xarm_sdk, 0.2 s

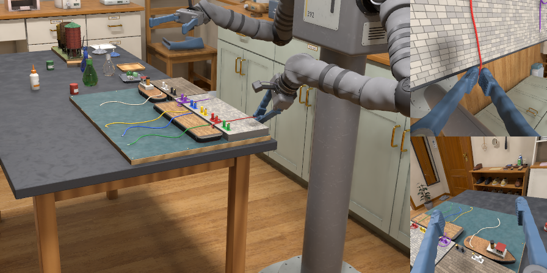R 443 -415 1049, 84 54 -7, 54 -84 6, 124. L 330 35 837, 11 -63 -76, -28 -76 59, 1. Camera 1234 1482 1430, -41 -83 -36, -90 44 2
right.set_servo_cartesian([443.4, -415.0, 1048.7, 142.0, -84.6, 70.9])
right.set_gripper_position(850)
left.set_servo_cartesian([330.1, 35.4, 836.6, 142.5, -15.3, -9.0])
left.set_gripper_position(7)

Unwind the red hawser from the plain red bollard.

left.set_servo_cartesian([331.1, 35.4, 843.6, 142.5, -15.4, -9.0])
left.set_gripper_position(0)
